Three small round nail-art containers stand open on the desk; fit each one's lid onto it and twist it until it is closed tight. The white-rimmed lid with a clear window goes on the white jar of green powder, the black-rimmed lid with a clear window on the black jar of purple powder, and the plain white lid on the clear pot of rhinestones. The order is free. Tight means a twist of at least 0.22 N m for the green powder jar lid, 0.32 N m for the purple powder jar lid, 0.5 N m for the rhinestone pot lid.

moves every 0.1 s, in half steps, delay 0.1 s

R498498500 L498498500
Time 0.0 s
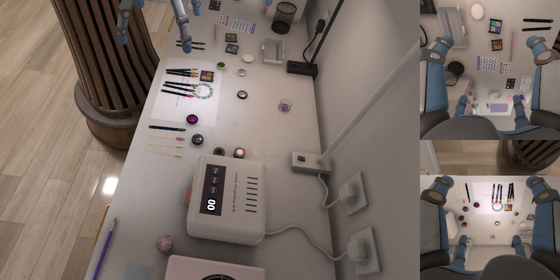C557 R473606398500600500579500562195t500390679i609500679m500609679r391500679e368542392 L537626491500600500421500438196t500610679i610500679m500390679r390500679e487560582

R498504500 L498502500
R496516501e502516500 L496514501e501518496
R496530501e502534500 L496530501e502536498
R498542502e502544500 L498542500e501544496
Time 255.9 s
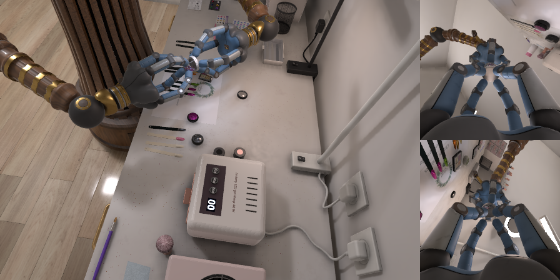C557 R485636391578501562519404478023t500480676i520501677m499522677r475501678e345610402 L497636400422501438522594473027t500523677i524498677m499477677r475500678e510617538

hold
hold
R514498517500500498500 L474498493
R512498516 L476498495501502504500
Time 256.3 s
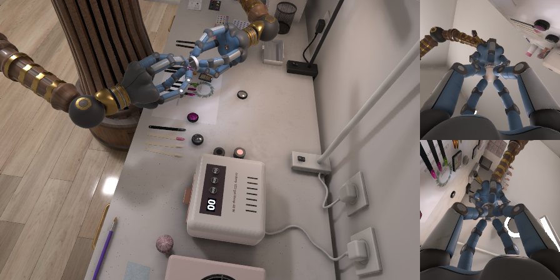C557 R485636391578501562519404478023t500480676i520501677m499522677r475501678e345610402 L497636400422500438522594473027t500523677i524498677m499477677r475500678e510617538

R509500514 L479498496
R507500513499502496500 L483498498
R504498509e504500501 L485498499500502502500
R502498508498500498500e503498497 L488498501
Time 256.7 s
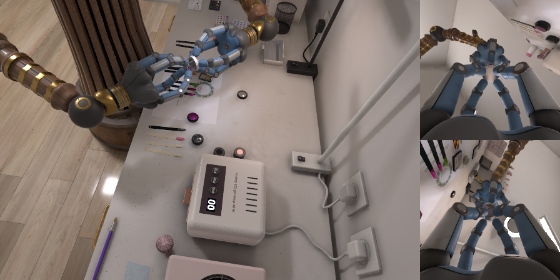C557 R485636391579500562518404478022t500480676i521501677m500521677r476501678e344610403 L497636400422500438521594474026t500523677i524498677m499477677r475500678e510617538

R501498506498500498500e506500499 L492498502500502502500
Re506502499
L494498501500500502500
hold
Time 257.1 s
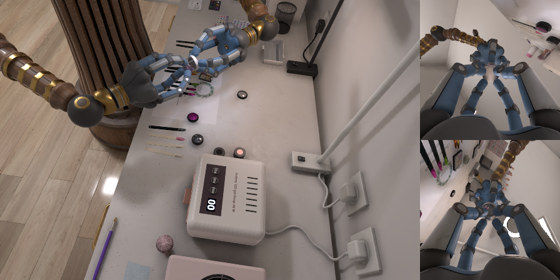C557 R484636391579500562517404479022t500480676i521501677m500521676r477500677e344610403 L496636400421500438521594474026t500523678i524498677m499477677r475500678e510617538

hold
hold
hold
hold
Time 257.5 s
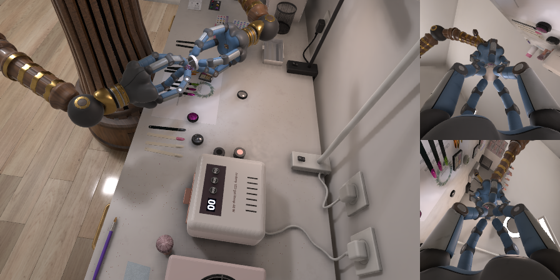C557 R484636391579500562517404479022t500480676i521501677m500521676r477500677e344610403 L496636401421500438520595475026t500523678i524498677m499477677r475500678e510617539

R501500504t500497501i500499499m500501500r502500499
Rt500491502i507499501m500508502r495500501 L496498501
R501498504t500486502i513499501m500513502r489500501
Rt500487502m500512502r488500502
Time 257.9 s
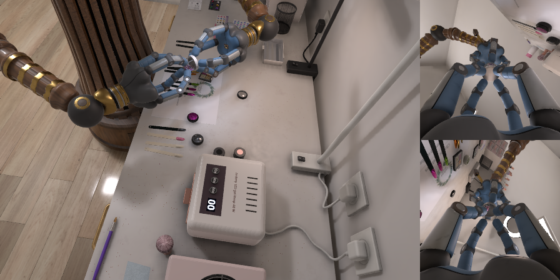C557 R485636391579500562517404479031t500474678i524500677m500525677r476500677e344610403 L496636401421500438520595475026t500523678i524498677m499478677r475500678e510617539

Rt500494501i508500501r490500501 L498500502t500495498i493502497m501505498r507500497
Rr496500501 Lt500497498i495502498m501504498r505500497
Rr499500500
R500498502
